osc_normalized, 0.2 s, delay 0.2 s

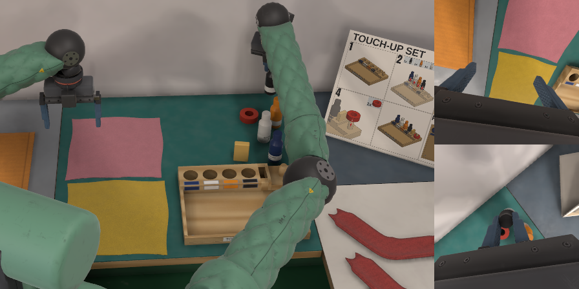R 1069 -580 971, 31 -15 -94, -43 -90 0, 22. L 800 -38 1016, 0 0 -100, 0 -100 0, 110. Base. Camera -585 -182 2127, 75 -11 -65, -11 -99 5

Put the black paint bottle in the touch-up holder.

[-0.259, 0.086, 0.042, 0.003, -0.016, 0.087, 1.00, -0.003, -0.005, 0.004, 0.000, 0.000, 0.000, -1.00, 0.000, 0.000, 0.000]
